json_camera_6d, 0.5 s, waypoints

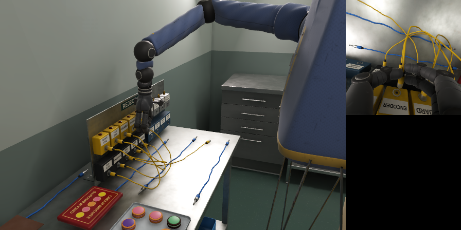R -126 72 1323, -2 94 35, -24 34 -91, 1, tips 0 -12 158, 15 11 159, -15 13 160. Base. Camera 689, -2 -94 -35
{"arm": {"position": [-0.126, 0.072, 1.323], "rotation": [0.971, 0.103, -0.214, -0.237, 0.337, -0.911], "gripper": 0.001, "thumb": [0.000, -0.012, 0.158], "index": [0.015, 0.011, 0.159], "middle": [-0.015, 0.013, 0.160]}, "base": [0.000, 0.000, 0.000]}

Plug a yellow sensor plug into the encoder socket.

{"arm": {"position": [-0.131, 0.074, 1.327], "rotation": [0.971, 0.116, -0.211, -0.238, 0.344, -0.908], "gripper": 0.000, "thumb": [0.000, -0.007, 0.155], "index": [0.015, 0.007, 0.157], "middle": [-0.015, 0.006, 0.157]}, "base": [0.000, 0.000, 0.000]}
